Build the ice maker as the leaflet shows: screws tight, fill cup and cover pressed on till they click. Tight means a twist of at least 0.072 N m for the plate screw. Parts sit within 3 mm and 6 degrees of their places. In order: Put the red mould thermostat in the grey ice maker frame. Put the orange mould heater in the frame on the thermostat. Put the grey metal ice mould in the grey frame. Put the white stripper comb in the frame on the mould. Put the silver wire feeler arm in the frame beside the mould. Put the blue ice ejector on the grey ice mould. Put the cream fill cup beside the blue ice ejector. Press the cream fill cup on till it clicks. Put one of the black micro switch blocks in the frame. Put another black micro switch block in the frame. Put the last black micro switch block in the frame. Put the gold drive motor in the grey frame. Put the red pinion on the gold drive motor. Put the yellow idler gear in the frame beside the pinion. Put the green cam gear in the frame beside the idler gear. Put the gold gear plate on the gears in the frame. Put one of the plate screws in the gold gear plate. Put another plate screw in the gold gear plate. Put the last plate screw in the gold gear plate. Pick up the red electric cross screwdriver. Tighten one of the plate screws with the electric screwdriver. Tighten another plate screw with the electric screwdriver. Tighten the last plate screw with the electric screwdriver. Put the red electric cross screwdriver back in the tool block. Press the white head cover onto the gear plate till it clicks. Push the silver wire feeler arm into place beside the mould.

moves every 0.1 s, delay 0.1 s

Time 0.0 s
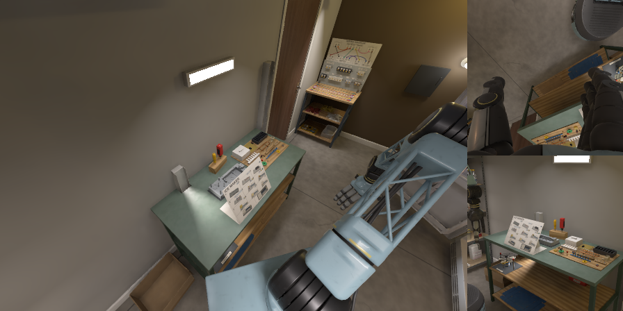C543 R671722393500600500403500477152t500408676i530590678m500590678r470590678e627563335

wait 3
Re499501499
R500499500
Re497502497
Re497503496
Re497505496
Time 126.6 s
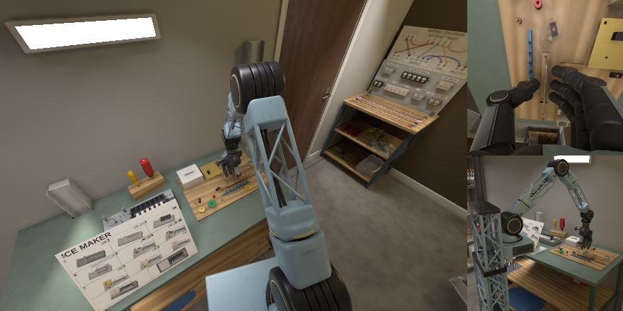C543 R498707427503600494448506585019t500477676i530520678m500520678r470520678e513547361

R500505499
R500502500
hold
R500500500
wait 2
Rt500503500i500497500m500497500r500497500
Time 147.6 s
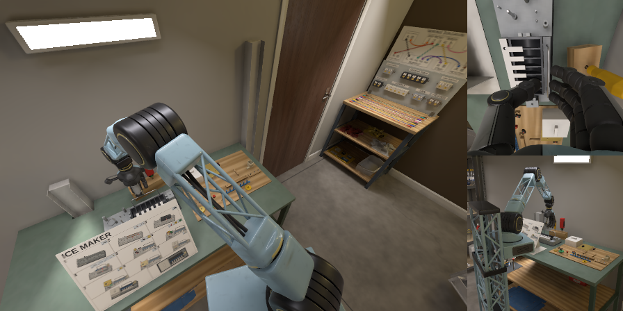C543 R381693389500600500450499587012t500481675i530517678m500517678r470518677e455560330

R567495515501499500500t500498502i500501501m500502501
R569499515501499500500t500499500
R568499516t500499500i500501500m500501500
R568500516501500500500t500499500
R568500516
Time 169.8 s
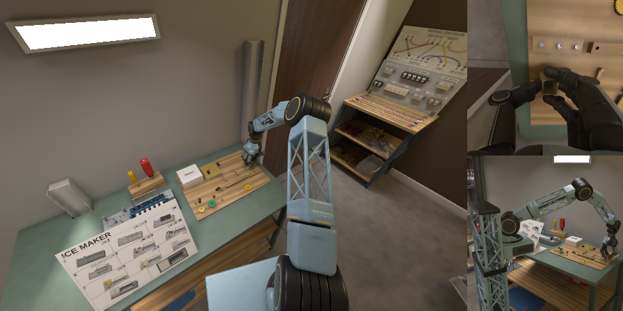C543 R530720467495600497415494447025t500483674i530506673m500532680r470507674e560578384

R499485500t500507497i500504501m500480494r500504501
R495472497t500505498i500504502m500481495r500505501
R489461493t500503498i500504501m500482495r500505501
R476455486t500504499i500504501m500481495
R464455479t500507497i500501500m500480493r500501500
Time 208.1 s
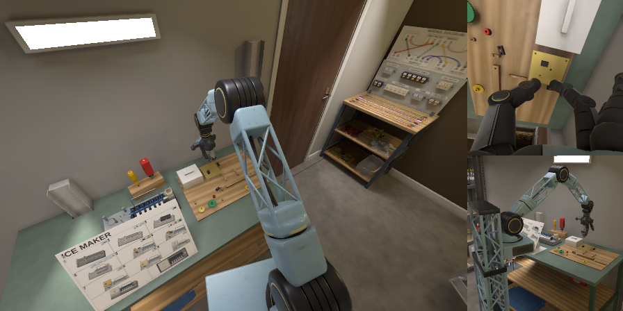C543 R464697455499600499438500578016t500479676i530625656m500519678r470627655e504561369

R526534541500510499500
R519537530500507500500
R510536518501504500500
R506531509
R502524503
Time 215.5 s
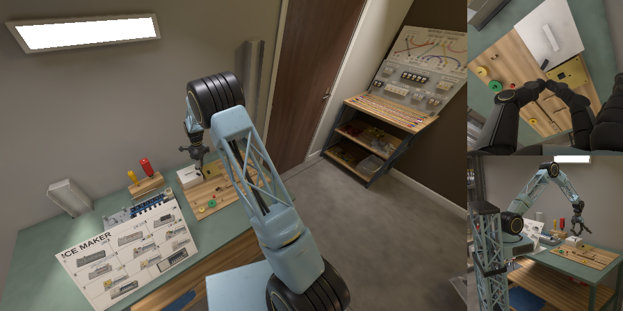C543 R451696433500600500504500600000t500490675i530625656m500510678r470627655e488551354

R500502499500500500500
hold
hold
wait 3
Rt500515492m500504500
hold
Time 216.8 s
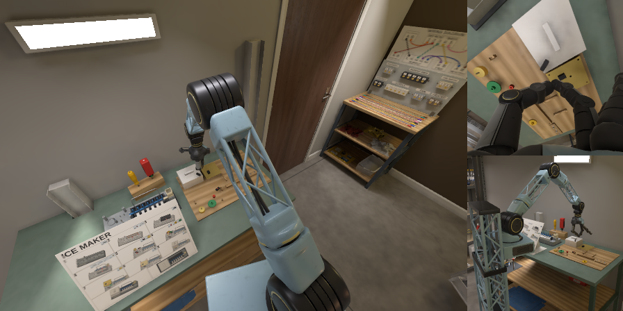C543 R451698433500600500504500600000t500506665i530625656m500523681r470627655e488552354

Rm500507501
Rm500507501
Rm500506500
Rm500506500
Rm500506500
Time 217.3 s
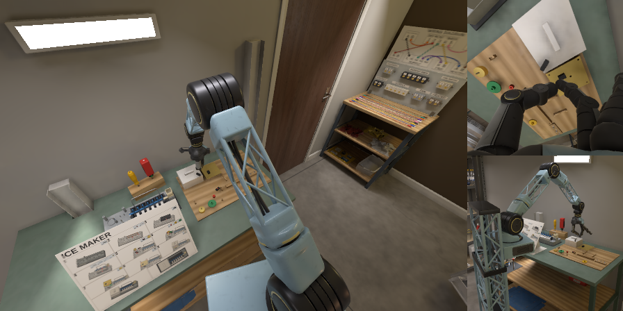C543 R451698433500600500504500600000t500511661i530625656m500533682r470627655e488552354

Rm500506500
R500498500500498501500m500506500
R501495500501496502500m500506500
R502493498503492506500m500506500
R503492493504487510500m500506500
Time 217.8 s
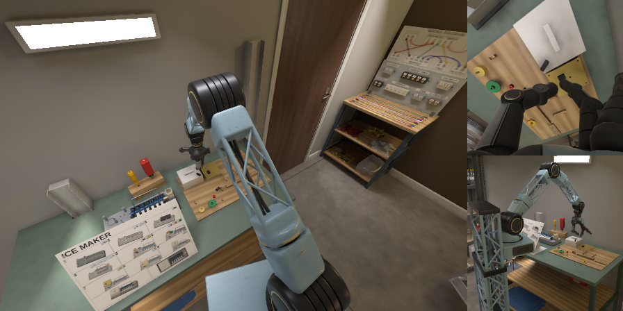C543 R451697433499600500502500600006t500511661i530625656m500540682r470627655e489551354

R503495490504483513500m500506500e537483504
R503499489503482514500m500506499e538488507
R503504489502481515500m500506499e538494511
R503507492501481516500m500505499e539501517
R504509495500481517500m500506499e540509523
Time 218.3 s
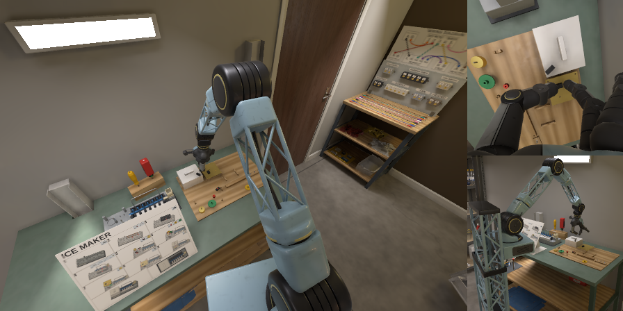C543 R451696429478597503475491596014t500511661i530625656m500549681r470627655e505544356

R503512498499480517500m500506499e539517528
R502514500497479518500m500506499e536525531
R502515500496479518500m500506499e535533534
R502515501495480517500m500506499
R502513502494482515500m500506499
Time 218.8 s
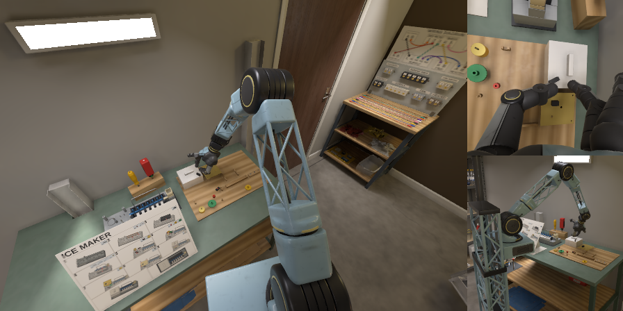C543 R452702427450586486444481581023t500511661i530625656m500558680r470627655e526557372

R501512502494485513500m500506499
R500511502495487510500m500506499
R500509501496491507500
R500506500496494505500
R500505500497496503500
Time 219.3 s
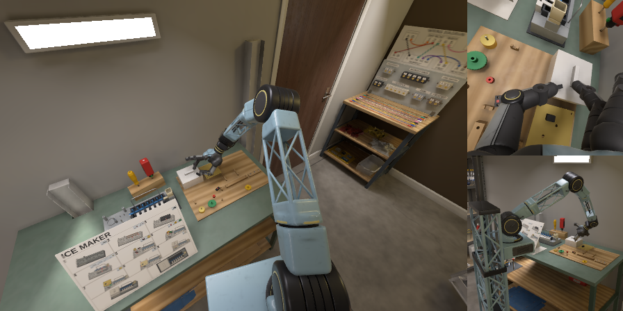C543 R452707427442574467431476568031t500511661i530625656m500566679r470627655e533572382

R500503500499497502500
hold
hold
hold
hold
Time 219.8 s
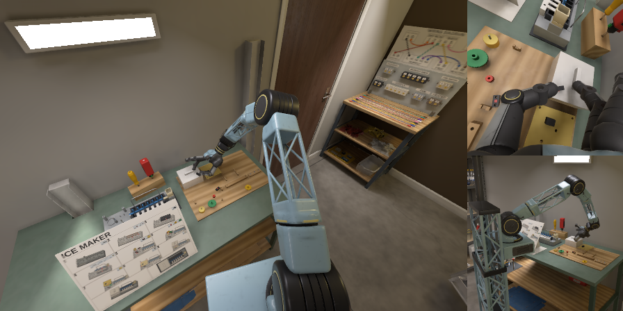C543 R452708427441572464429475566032t500511661i530625656m500566678r470627655e534574383

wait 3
R501501500
R501504500
R501506500
R500506499499500501500
R500505499
R500506500
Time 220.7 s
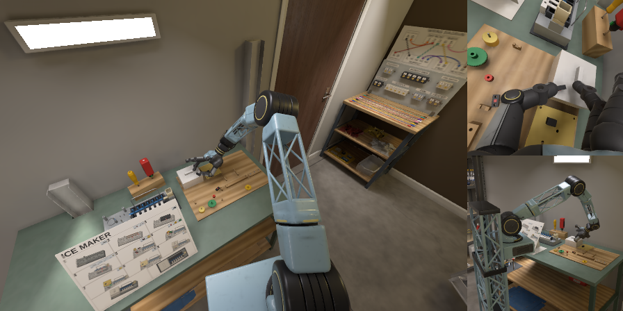C543 R452710427441572464429475566032t500511661i530625656m500566678r470627655e534576385

R500505500
R500505500
R500504500
R500504500
R500503500
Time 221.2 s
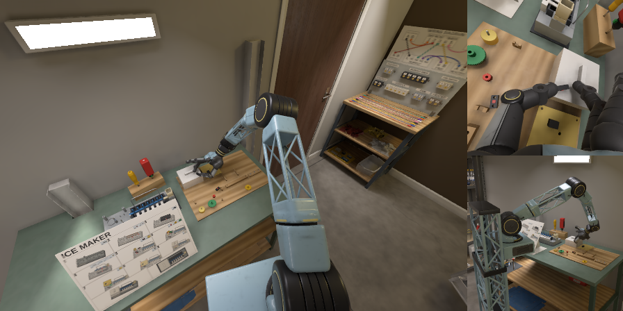C543 R452712427440571463429475566032t500511661i530625656m500566678r470627655e534578385

R500502500
hold
R500501500
hold
R501501500
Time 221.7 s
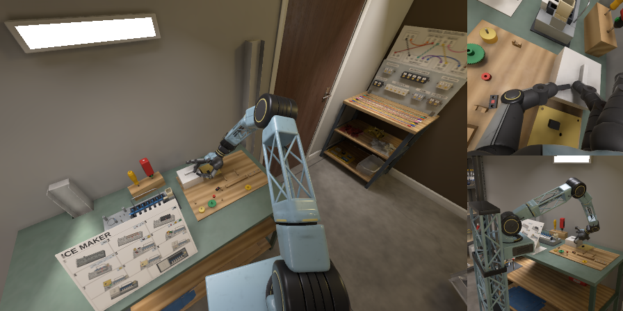C543 R452713427440571463429475566032t500511661i530625656m500566678r470627655e534578386

R501501500
R500501500
R500501500
R500501500
R500501500
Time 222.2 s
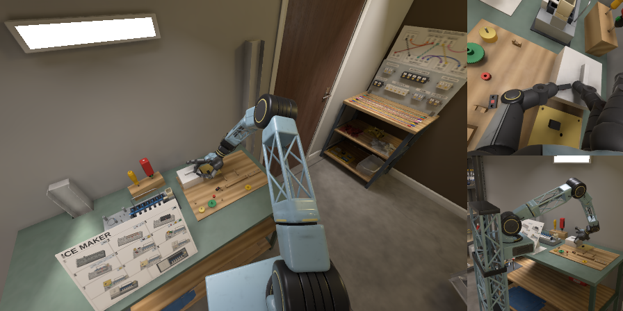C543 R452714427440572463429475566032t500511661i530625656m500566678r470627655e534579386

R500501500
hold
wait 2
R500498500
hold
R500498500
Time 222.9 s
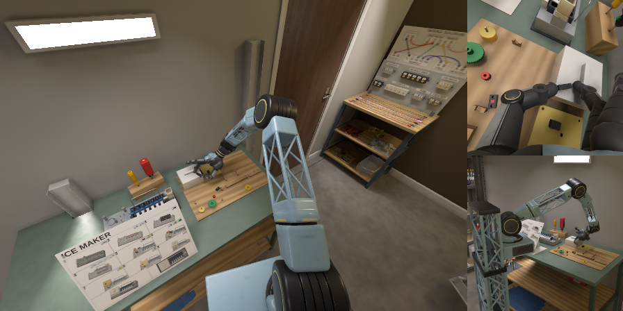C543 R452714427440572463429475566032t500511661i530625656m500566678r470627655e534579386

hold
hold
Rm500491501
hold
Rm500491501
Rm500491500
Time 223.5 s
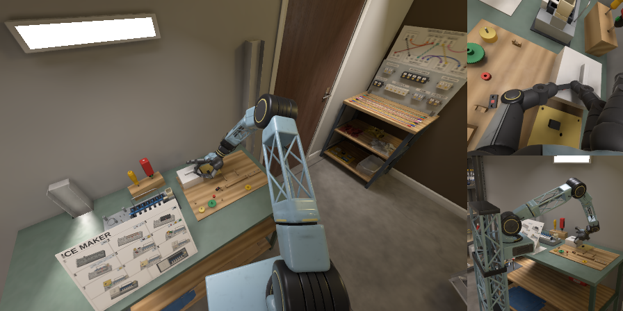C543 R452714427440572463429475566025t500511661i530625656m500559679r470627655e534579386

Rm500491500
hold
Rt500499501
Rt500498502
Rt500497503
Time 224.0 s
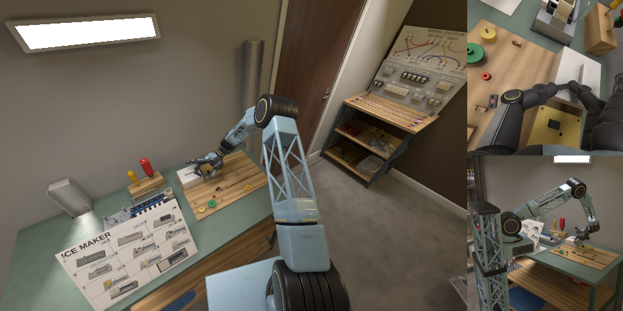C543 R452714427440571464429475566022t500511662i530625656m500556679r470627655e534579386

Rt500497503
R500501500500500499500
Rt500499501
Rt500501499
Rt500503497
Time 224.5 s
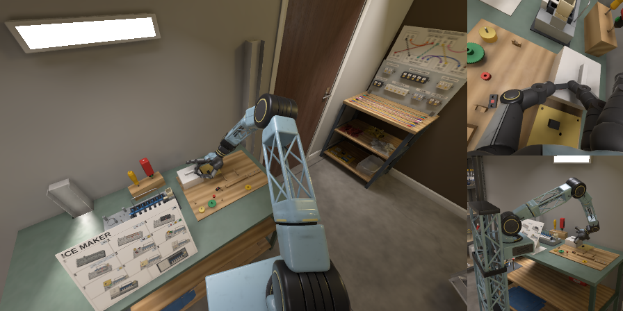C543 R452713427440572464429475566024t500508665i530625656m500555679r470627655e534578386

Rt500505495
Rt500506494
Rt500506494
hold
Rt500503498
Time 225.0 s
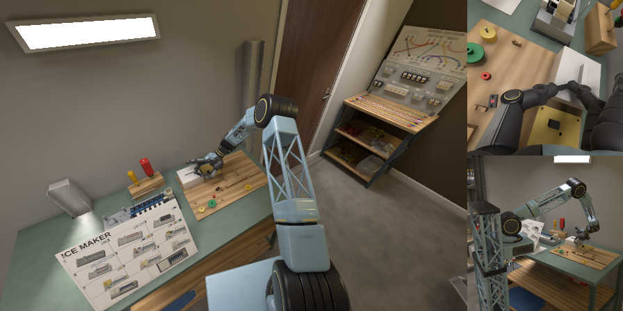C543 R452714427440572464429475566020t500512660i530625656m500556679r470627655e534578386

Rt500501502
Rt500500502
Rt500499503
Rt500496504
Rt500495503
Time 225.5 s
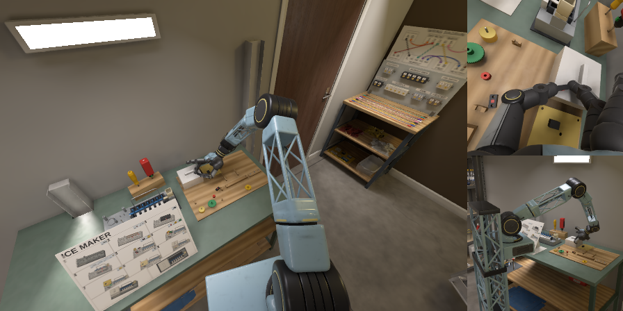C543 R452714427440572464429475566021t500511662i530625656m500556679r470627655e534578386

Rt500495502
hold
Rt500500499
Rt500503497
Rt500505496
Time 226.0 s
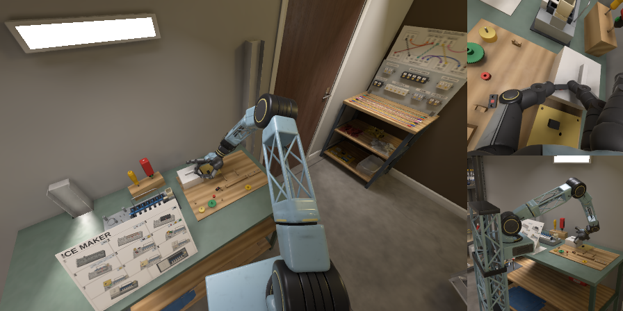C543 R452713427440572464429474566025t500507664i530625656m500555679r470627655e534578386

Rt500507495
Rt500508496
Rt500507497
Rt500505499
Rt500502501
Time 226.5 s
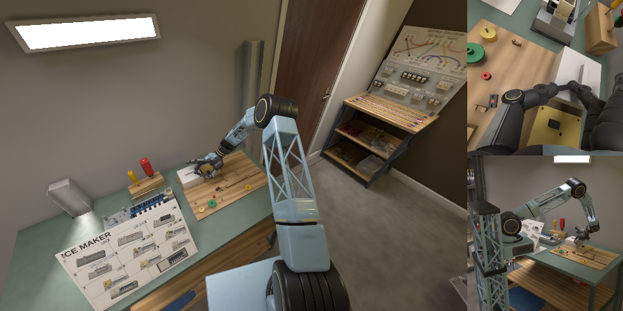C543 R452714427440572464429475566020t500513661i530625656m500557679r470627655e534578386

R500500500t500498503
Rt500495503
Rt500493503m500496500
Rt500494501m500498500
Rt500496498m500501500
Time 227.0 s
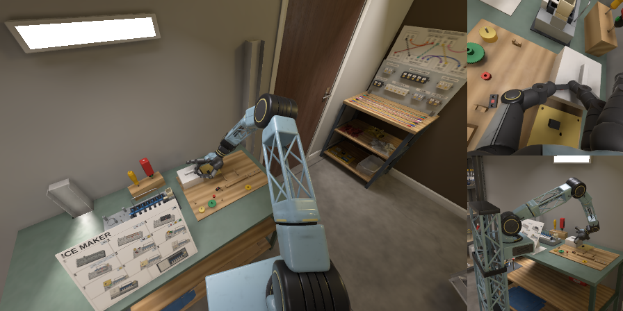C543 R452714427441572464429475566025t500508665i530625656m500556679r470627655e534578386

Rt500501497m500503500
Rt500504497m500505500
Rt500505498m500506500
Rm500504500
Rm500501500
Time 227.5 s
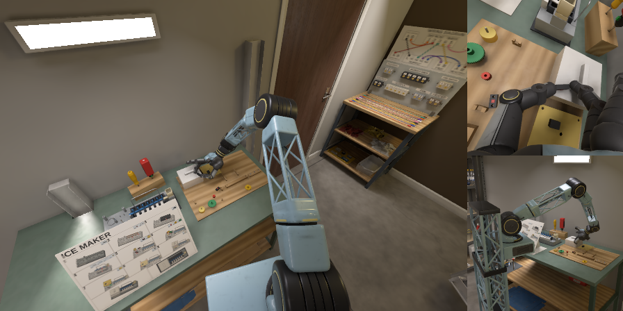C543 R452714427441572464429475566028t500509662i530625656m500561679r470627655e534578386

Rm500499499
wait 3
R501499501
R502499501
R502499501
hold
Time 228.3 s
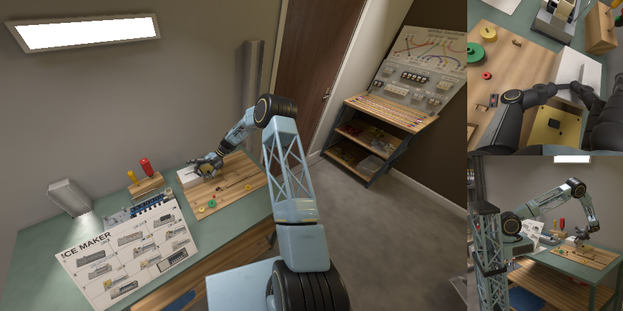C543 R453713427441572464429475566026t500511661i530625656m500560678r470627655e534578386

hold
Rm500491500
hold
Rm500491500
Rm500491500
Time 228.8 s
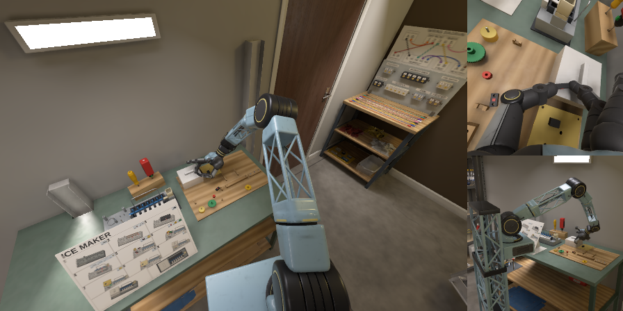C543 R453713428441572464429475566022t500510662i530625656m500556678r470627655e534578386

Rt500499501
Rt500499502
hold
Rt500500502
Rt500501501
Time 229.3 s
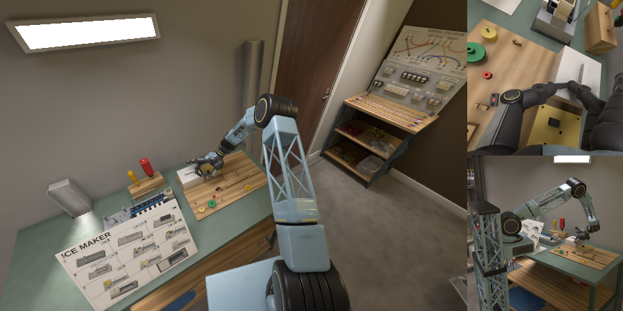C543 R453713428441572464429475566022t500509663i530625656m500554679r470627655e534578386

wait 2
R499498500502497499500
R499495500504493498500
R498491500507488496500
R499489499511484495500
R502489498515479494500
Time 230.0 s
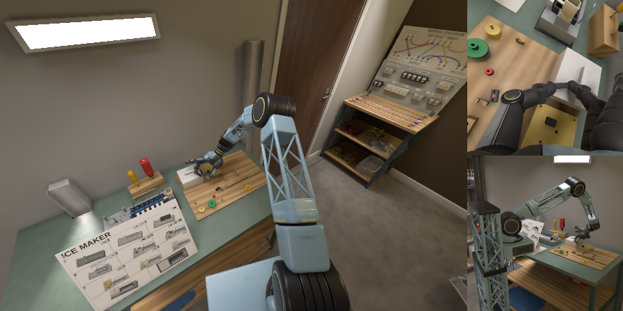C543 R453712428446575463423474558022t500509665i530625656m500554679r470627655e531576384

R506491496517475494500
R508497495519473496500
R507503495520472497500e485481487
R506508496520472499500e489484489
R502509497520472501500
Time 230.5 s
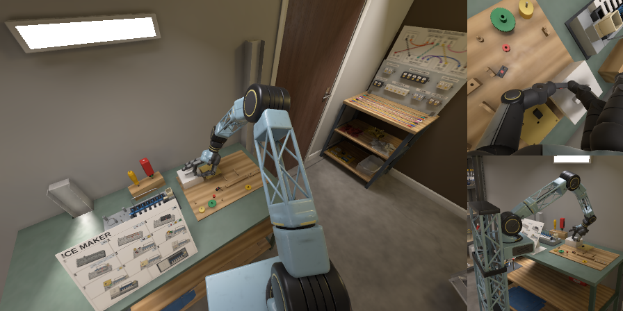C543 R456710426466589469406469512022t500509665i530625656m500554679r470627655e523566378

R502512497520473503500
R502511498520473505500
R502511498519473507500
R502512499518473509500
R503513499517473511500
